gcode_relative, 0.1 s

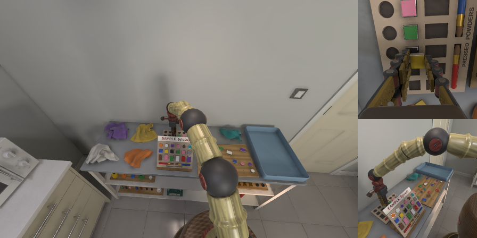R 789 56 864, -1 0 -100, -96 29 1, 25. Base. Camera 62 175 1742, 70 -16 -69, -22 -98 0

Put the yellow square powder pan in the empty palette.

G91 G1 X5.3 Y8.5 Z-2.0 A0.0 B0.0 C0.0 S19.5
